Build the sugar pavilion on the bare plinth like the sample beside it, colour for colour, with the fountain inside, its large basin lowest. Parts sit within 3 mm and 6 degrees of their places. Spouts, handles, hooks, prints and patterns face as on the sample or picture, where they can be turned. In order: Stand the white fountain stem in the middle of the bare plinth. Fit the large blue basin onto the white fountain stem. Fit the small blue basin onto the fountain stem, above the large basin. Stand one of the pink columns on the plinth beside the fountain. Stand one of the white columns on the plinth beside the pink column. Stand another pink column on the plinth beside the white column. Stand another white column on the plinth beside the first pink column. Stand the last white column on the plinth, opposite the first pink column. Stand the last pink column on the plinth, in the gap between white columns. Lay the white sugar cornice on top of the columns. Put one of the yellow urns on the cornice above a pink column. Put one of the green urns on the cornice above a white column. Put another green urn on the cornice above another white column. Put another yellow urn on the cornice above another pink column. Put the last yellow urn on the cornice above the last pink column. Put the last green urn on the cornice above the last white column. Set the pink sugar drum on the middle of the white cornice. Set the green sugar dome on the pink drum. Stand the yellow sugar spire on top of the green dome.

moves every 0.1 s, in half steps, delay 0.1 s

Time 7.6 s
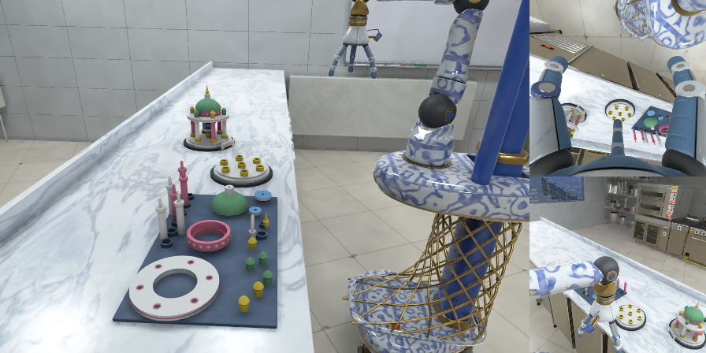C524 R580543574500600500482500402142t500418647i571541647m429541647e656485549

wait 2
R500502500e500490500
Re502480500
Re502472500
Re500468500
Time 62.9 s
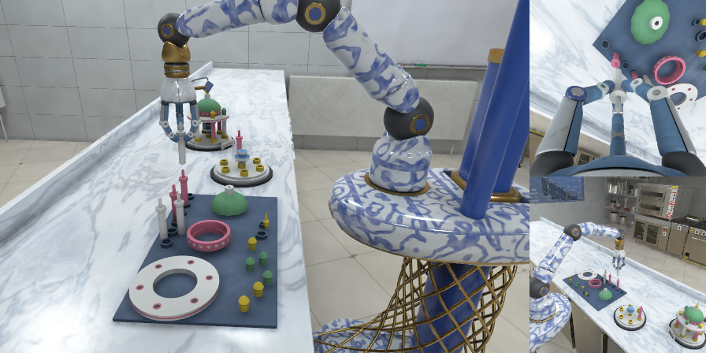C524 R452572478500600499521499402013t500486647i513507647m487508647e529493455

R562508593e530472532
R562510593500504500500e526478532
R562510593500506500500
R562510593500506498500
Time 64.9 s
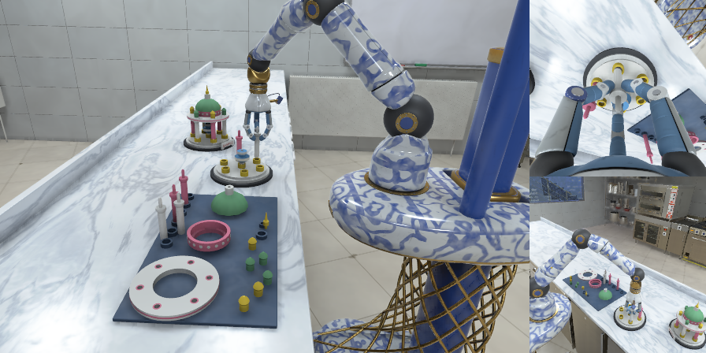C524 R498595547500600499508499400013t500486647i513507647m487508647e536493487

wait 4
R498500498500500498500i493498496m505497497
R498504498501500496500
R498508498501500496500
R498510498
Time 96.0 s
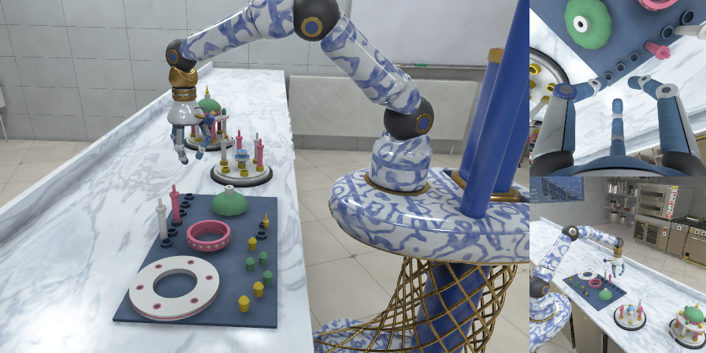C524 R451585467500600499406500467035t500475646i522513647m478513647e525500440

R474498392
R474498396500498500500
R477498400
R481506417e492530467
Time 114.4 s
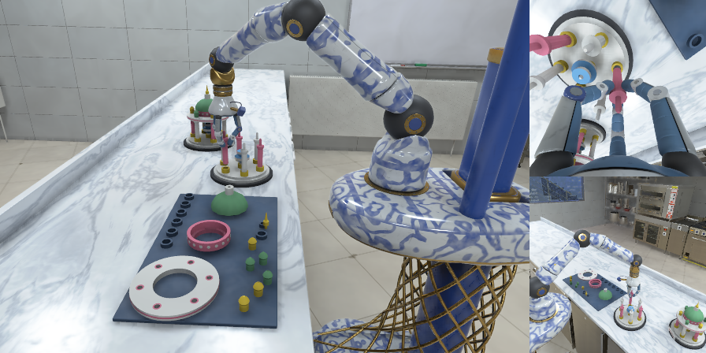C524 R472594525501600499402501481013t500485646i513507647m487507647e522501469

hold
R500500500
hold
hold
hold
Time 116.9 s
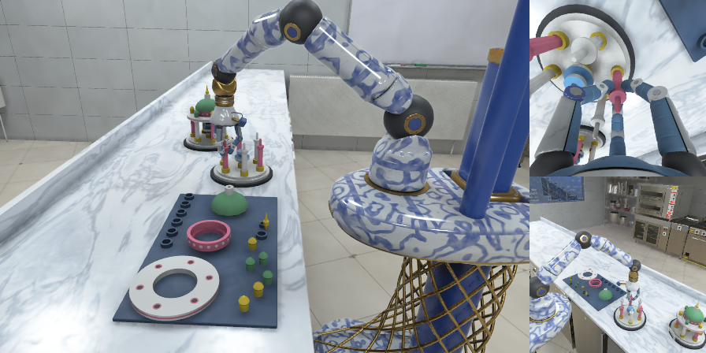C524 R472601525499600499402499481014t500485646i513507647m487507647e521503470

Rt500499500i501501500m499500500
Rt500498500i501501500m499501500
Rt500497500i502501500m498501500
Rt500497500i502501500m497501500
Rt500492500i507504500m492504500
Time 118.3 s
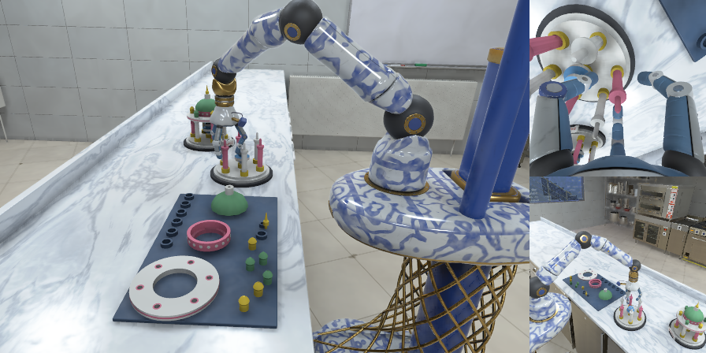C524 R472601525499600499402499481064t500460647i535520647m465520647e522502470

R501460496500502500500
R497436490500504500500e514478484
R492424471500506500500e518472470
R488430444498510500500e522470459
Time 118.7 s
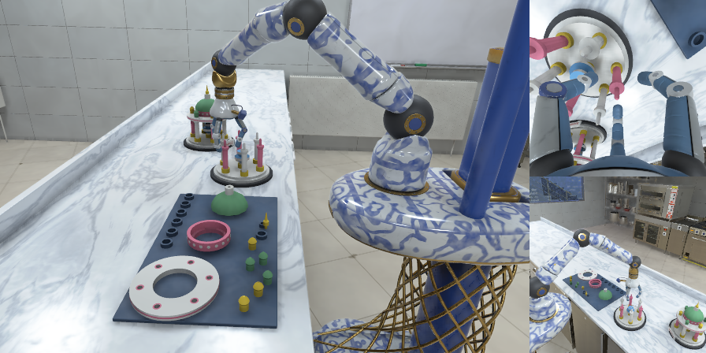C524 R472591523499600499401499483065t500460647i535520647m465520647e525498466

R483454419498516500500
R481484405500520498500
R478508398500520498500
R478518396500520500500
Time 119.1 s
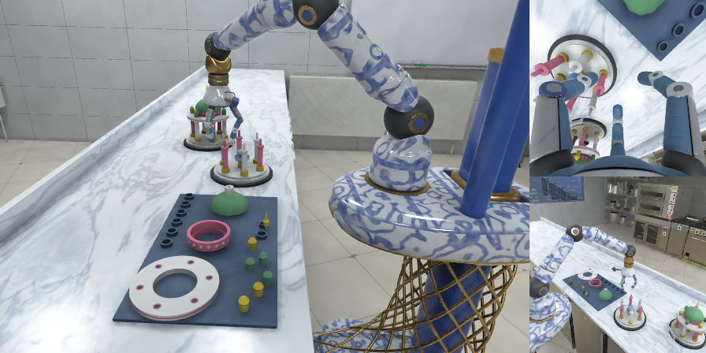C524 R468583506499600500400499495065t500460647i535520647m465520647e528494455

R480524396500522500500
R480524398500522500500e500512441
R478524398498522500500e498518443
R478524396498522500500
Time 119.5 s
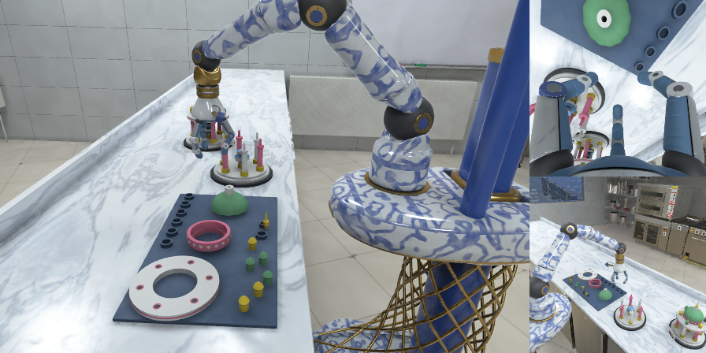C524 R463588484499600500401499511065t500460647i535520647m465520647e529496442

R478524398498522500500
R478524398500522500500
R478524398500522500500
R478524396500522500500
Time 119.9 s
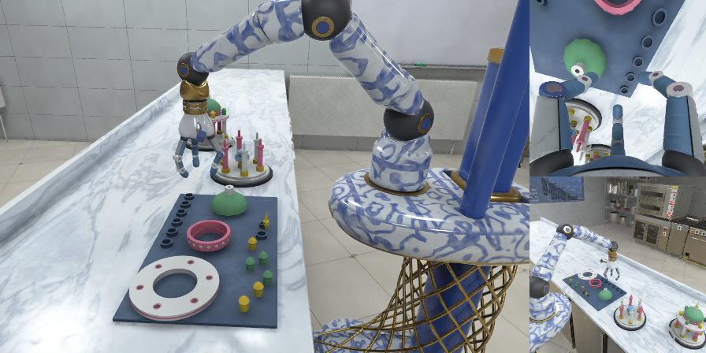C524 R458594462500600500404500527065t500460647i535520647m465520647e529500432

R478524396498522500500e497532447
R480524396498522500500e497536449
R480524396498522500500e498538453
R478526396500522502500
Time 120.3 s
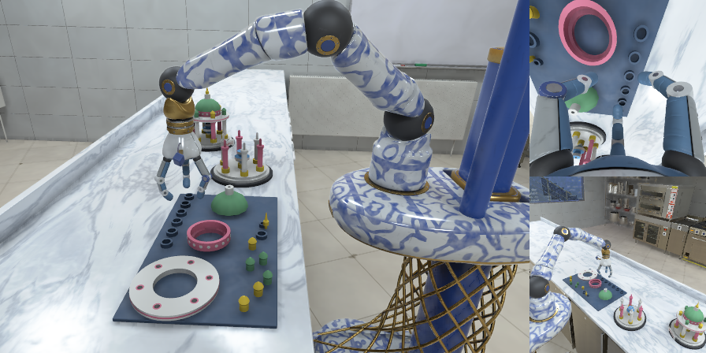C524 R454599440501600500410501543065t500460647i535520647m465520647e528508421

R478524398500520502500
R478524398498520500500
R479524400498520500500
R480524406500518502500
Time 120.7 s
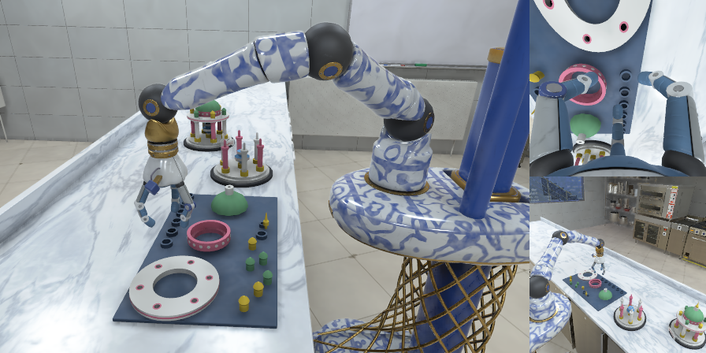C524 R449604418501600500418501557065t500460647i535520647m465520647e526518414

R484528423498516502500
R489536448498512500500
R494538473498508500500
R497528490
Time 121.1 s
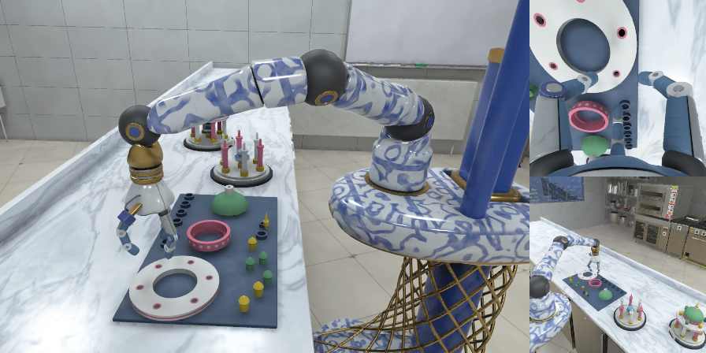C524 R446611404501600500424501565065t500460647i535520647m465520647e524527411

R498516498500502502500
hold
hold
hold
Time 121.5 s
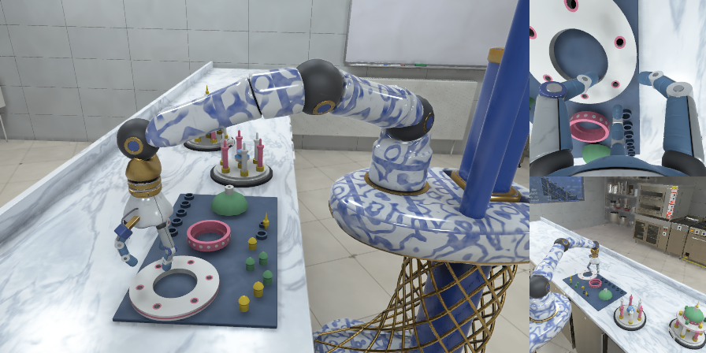C524 R446614403501600500425501566065t500460647i535520647m465520647e524528410

hold
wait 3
R500508500
R498516500
R498526502
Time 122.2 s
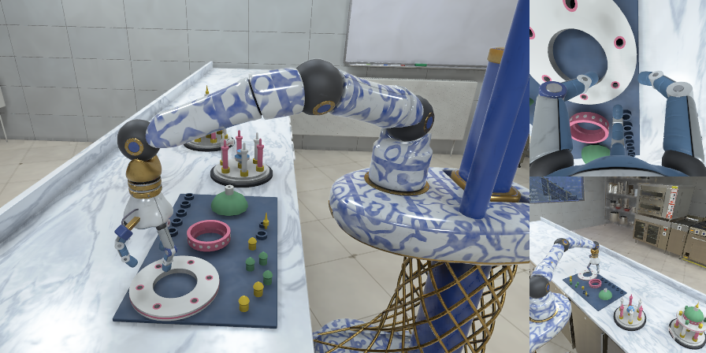C524 R445616403500600500425501566065t500460647i535520647m465520647e523529410

R498530502e494520497
R500526500e497520494
R500518498498500500500
hold
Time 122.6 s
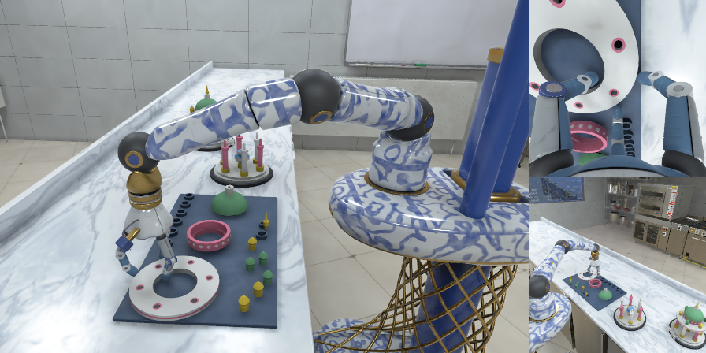C524 R445621403501600499425501566065t500460647i535520647m465520647e522533410

hold
hold
Rt500505500i495497500m505497500
hold
Rt500505500i495497500
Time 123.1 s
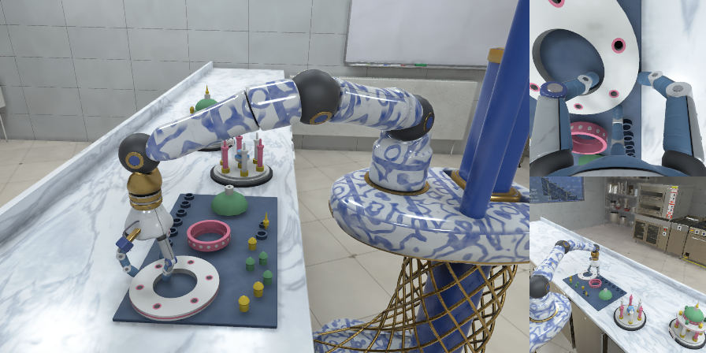C524 R445621403501600499425501566058t500464647i532519647m468519647e522533410

Rt500505500i495497500m505497500
Rt500505500i499500500m501500500
Rt500505500
Rt500508497i488493496m512493496
Rt500516493i477486490m524486490
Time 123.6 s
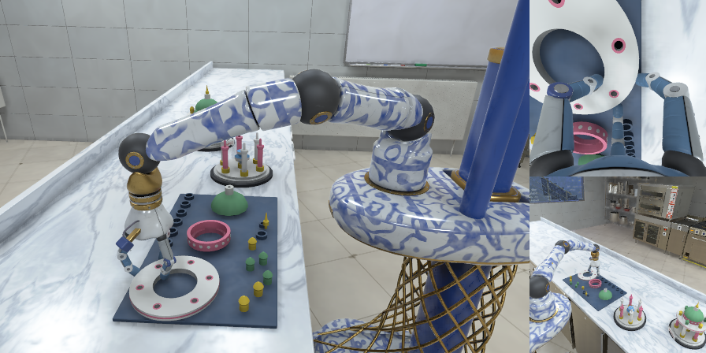C524 R445621403501600499425501566052t500469647i530518647m469518647e523532410

Rt500523490i469481484m532481484
Rm529482486
Rt500523490i472482486m527483486
Ri473482486
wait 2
R500494500
R500488500m526482487
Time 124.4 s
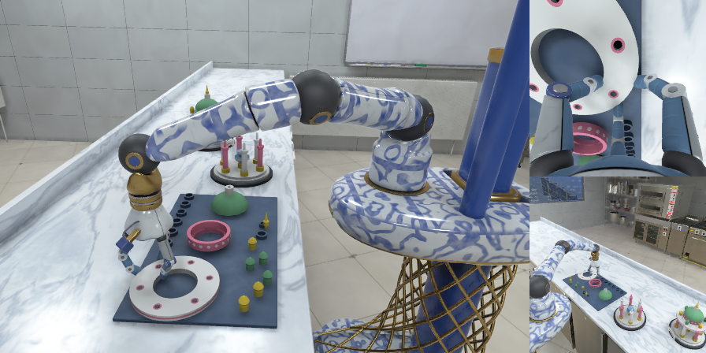C524 R445621403501600499425501566047t500469646i527517646m473517646e522532410

R500482500
R502476502
R501462508500498500500
R504444519t500524490i474481486m526482487
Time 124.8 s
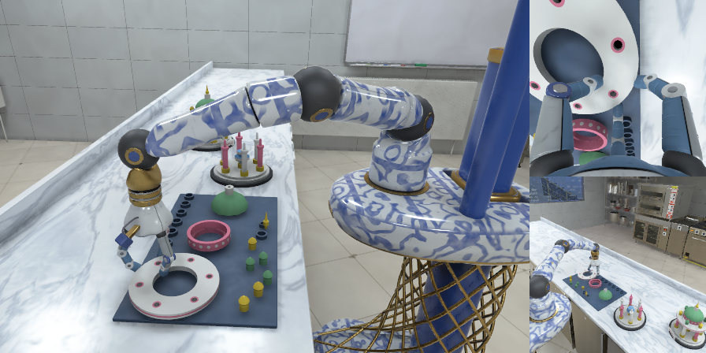C524 R445617403500600499425501566047t500469646i527517646m472517646e523529410

R506432541498496498500
R511428566498494498500
R514444589499492496500
R516460603499490496500e504456531
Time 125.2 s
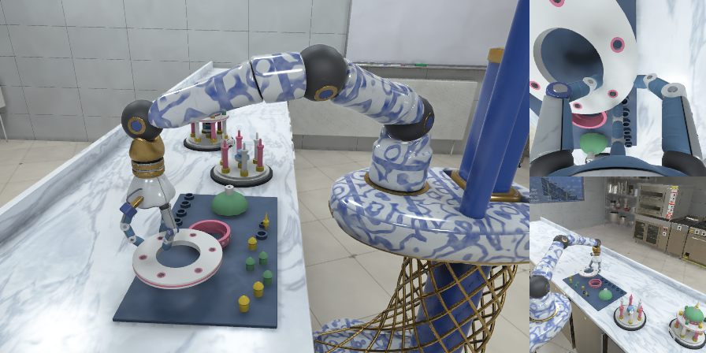C524 R447604414500600499422501563047t500468646i527516646m472516646e526517415

R516472607498490498500e501462534
R515474609500490498500
R517476609501490496500i475481487m525482487
R517476609499490496500
